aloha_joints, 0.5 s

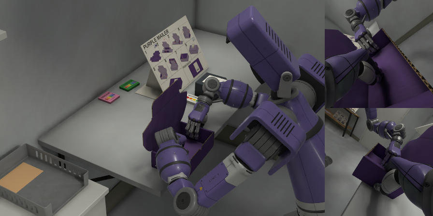R joints 58 35 -23 92 91 -85 -67, 471 -129 27, 0 25 -97, -4 97 25, 5, tips 16 39 123, 21 58 125, 4 59 124, -13 60 121. L joints 62 30 -41 105 67 -67 -41, 478 15 17, 15 -13 -98, -12 98 -15, 0, tips 11 -44 122, 22 -47 125, 3 -53 125, -13 -51 122. Torso joints 375. Base. Camera -322 1396 1273, 45 -71 -54, -85 -53 0
[1.076, 0.521, -0.717, 1.826, 1.161, -1.161, -0.722, 0.00, 0.011, -0.044, 0.122, 0.022, -0.047, 0.125, 0.003, -0.053, 0.125, -0.013, -0.051, 0.122, 1.009, 0.615, -0.408, 1.614, 1.580, -1.475, -1.176, 0.05, 0.016, 0.039, 0.123, 0.021, 0.058, 0.125, 0.004, 0.059, 0.124, -0.013, 0.060, 0.121, 0.375, 0.000, 0.000, 0.000]

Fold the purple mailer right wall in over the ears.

[1.065, 0.520, -0.728, 1.807, 1.148, -1.155, -0.738, 0.00, 0.011, -0.045, 0.122, 0.022, -0.050, 0.126, 0.004, -0.051, 0.125, -0.013, -0.051, 0.122, 1.009, 0.607, -0.416, 1.601, 1.571, -1.470, -1.180, 0.17, 0.016, 0.031, 0.123, 0.022, 0.064, 0.125, 0.004, 0.065, 0.124, -0.013, 0.066, 0.121, 0.374, 0.000, 0.000, 0.000]
